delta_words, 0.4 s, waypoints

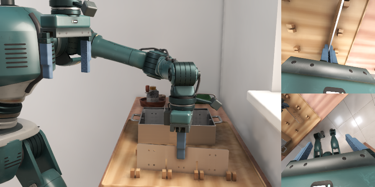R -162 106 834, 0 100 0, -53 0 -85, 110. L 107 336 928, 0 100 -1, -21 -1 -98, 3. Base. Camera 397, 0 19 98, 100 0 0

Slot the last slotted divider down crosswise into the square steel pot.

L up 67 away 7 ccw 1 close 3 B500500500
